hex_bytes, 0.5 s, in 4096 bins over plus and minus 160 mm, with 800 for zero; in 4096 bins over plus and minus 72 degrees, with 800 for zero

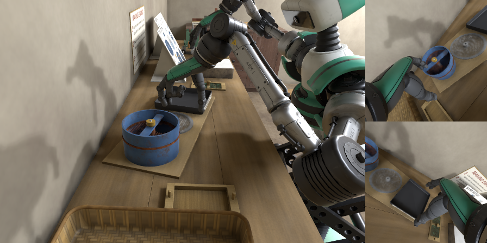R 100 220 1016, 0 100 0, -98 0 18, 96, tips 15 -12 123, 24 105 124, 6 106 125, -10 40 67, -22 39 60. L 8 280 616, 0 100 0, 92 -1 -40, 82, tips 15 3 124, 24 -92 125, 6 -96 125, -10 -40 66, -21 -38 60. Base. Camera 486, 1 48 88, 100 -2 0

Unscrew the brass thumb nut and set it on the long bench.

80080080080080080000080080080080080080080080080080080080080080080086262C8718047FBC3E9128016FB8007FF8A88077FF8FC800800800800800800800800800800
